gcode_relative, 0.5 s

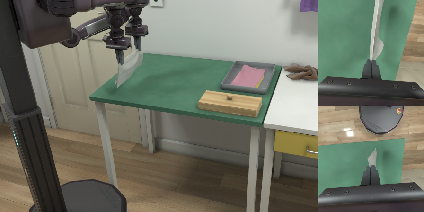R 400 79 182, 0 -1 -100, -53 85 -1, 2. L 561 176 182, 0 -1 -100, -53 85 -1, 2. Base. Camera -356 -1437 862, 46 74 -49, 82 -56 -7

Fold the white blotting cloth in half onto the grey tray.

T1 G91 G1 X1.8 Y-2.2 Z-0.6 A0.0 B0.0 C0.0 S0.0
T2 G91 G1 X1.8 Y-2.2 Z-1.0 A0.5 B0.3 C0.0 S0.0
M100 (base) 88.8 -94.9 0.1
